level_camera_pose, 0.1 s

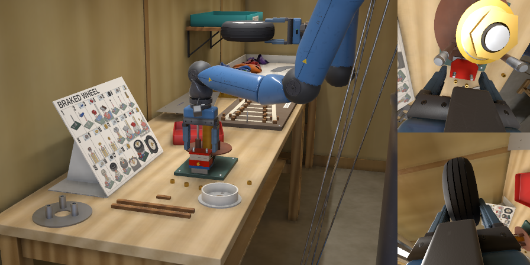R 263 154 1937, -99 0 16, 0 100 0, 68. L 4 461 1453, 0 100 0, 96 0 -30, 78. Camera 556, 0 28 96, 100 1 0
R566538734401500516500600500068 L501615613500600500596500470078

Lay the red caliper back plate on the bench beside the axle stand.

R566538734401498516498600501058 L501617613500600501596500471078
